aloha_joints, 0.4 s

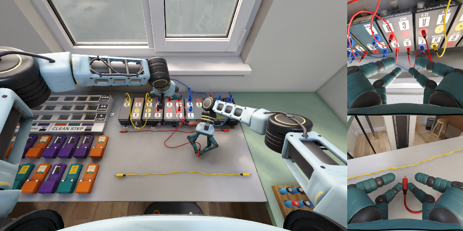R joints 64 21 -99 53 126 -102 -43, 360 -116 52, -82 27 -50, 32 95 0, 32, tips 19 -24 109, 19 24 109, -19 11 132, -19 -12 132. L joints 101 21 -110 92 72 -60 -21, 577 27 197, 47 -9 -88, 17 98 -1, 32, tips 19 24 109, 19 -24 109, -19 -16 131, -19 16 131. Torso joints 724. Base. Head 0 53. Camera 129 0 636, 60 0 -80, 0 -100 0
[1.760, 0.364, -1.922, 1.604, 1.260, -1.045, -0.363, 0.29, 0.019, 0.024, 0.109, 0.019, -0.024, 0.109, -0.019, -0.016, 0.131, -0.019, 0.016, 0.131, 1.122, 0.370, -1.722, 0.921, 2.203, -1.774, -0.754, 0.29, 0.019, -0.024, 0.109, 0.019, 0.024, 0.109, -0.019, 0.011, 0.132, -0.019, -0.012, 0.132, 0.724, 0.000, 0.000, 0.000, 0.001, 0.925]

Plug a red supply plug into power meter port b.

[1.759, 0.364, -1.922, 1.604, 1.259, -1.045, -0.363, 0.29, 0.019, 0.024, 0.109, 0.019, -0.024, 0.109, -0.019, -0.015, 0.131, -0.019, 0.016, 0.130, 1.150, 0.369, -1.758, 0.925, 2.240, -1.772, -0.759, 0.28, 0.019, -0.024, 0.109, 0.019, 0.024, 0.109, -0.020, -0.001, 0.127, -0.021, 0.000, 0.127, 0.724, 0.000, 0.000, 0.000, 0.001, 0.925]
